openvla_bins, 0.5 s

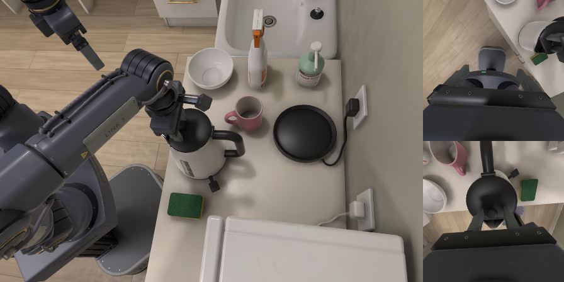R -76 -34 699, 14 36 92, -13 93 -34, 44. L -277 -206 637, 13 37 92, 60 71 -37, 110. Camera 840, -14 -37 -92

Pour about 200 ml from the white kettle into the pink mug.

195 133 114 133 101 138 102 128 128 128 128 128 128 255
